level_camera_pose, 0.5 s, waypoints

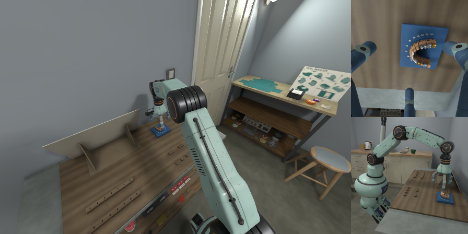R -102 526 620, 1 100 -1, -25 1 97, 113, tips 0 -64 146, 56 32 147, -56 32 147. Base. Camera 650, 0 61 79, 100 0 0
R474632405501600499475501597113t500500500i500500500m500500500 B500500500

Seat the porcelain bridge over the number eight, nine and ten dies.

done
